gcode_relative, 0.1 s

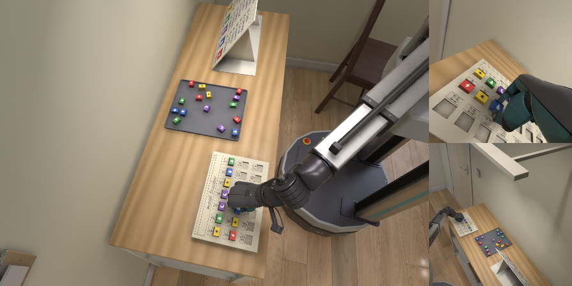R 486 539 43, 0 -1 -100, 100 9 0, 0, tips 15 34 122, 16 64 122, 7 33 70, -8 29 64, -17 31 56. Base. Camera 496 779 855, 14 -47 -87, -95 -31 1

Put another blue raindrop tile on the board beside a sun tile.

G91 G1 X0.4 Y1.0 Z-1.8
M100 (thumb) -1.0 -6.0 2.0
M100 (index) -2.0 7.0 1.0
